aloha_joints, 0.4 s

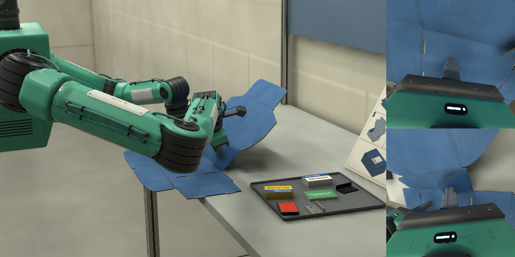R joints 67 38 -79 105 65 -57 66, 613 -53 52, 32 47 -82, 11 -88 -46, 0. L joints 58 27 -68 106 57 -100 71, 547 81 16, 12 1 -99, 3 -100 -1, 0. Torso joints 633. Base. Camera 35 -1687 602, 28 92 -27, 95 -30 -3
[1.005, 0.473, -1.193, 1.850, 0.988, -1.753, 1.238, 0.00, 1.174, 0.661, -1.377, 1.841, 1.139, -0.999, 1.149, 0.00, 0.633, 0.000, 0.000, 0.000]

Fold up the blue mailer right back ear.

[0.996, 0.475, -1.200, 1.844, 0.979, -1.741, 1.234, 0.00, 1.173, 0.609, -1.390, 1.774, 1.121, -1.012, 1.146, 0.00, 0.633, 0.000, 0.000, 0.000]
